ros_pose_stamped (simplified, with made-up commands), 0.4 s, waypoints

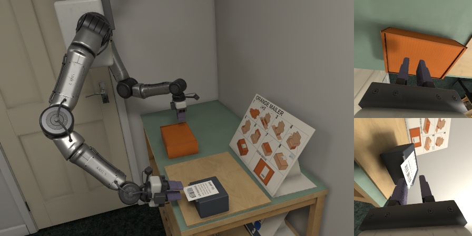R 227 -579 110, 97 1 -25, 25 0 97, 30. L 379 -55 146, 0 0 -100, -4 -100 0, 20. Base. Camera 107 -1311 727, 18 89 -41, 97 -24 -10
right_pose: {position: {x: 0.2265, y: -0.5789, z: 0.1102}, orientation: {x: 0.559, y: 0.560, z: 0.436, w: 0.430}}
right_gripper: {position: 0.0302}
left_pose: {position: {x: 0.3789, y: -0.0552, z: 0.1462}, orientation: {x: -1.000, y: 0.020, z: 0.000, w: 0.001}}
left_gripper: {position: 0.0204}
base: {forward: 0.0000, left: 0.0000, turn_left: 0.000}

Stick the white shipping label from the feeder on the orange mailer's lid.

right_pose: {position: {x: 0.2557, y: -0.5777, z: 0.0844}, orientation: {x: 0.499, y: 0.505, z: 0.502, w: 0.493}}
right_gripper: {position: 0.0002}
left_pose: {position: {x: 0.3794, y: -0.0560, z: 0.1465}, orientation: {x: -1.000, y: 0.020, z: 0.000, w: 0.001}}
base: {forward: 0.0001, left: 0.0001, turn_left: 0.000}
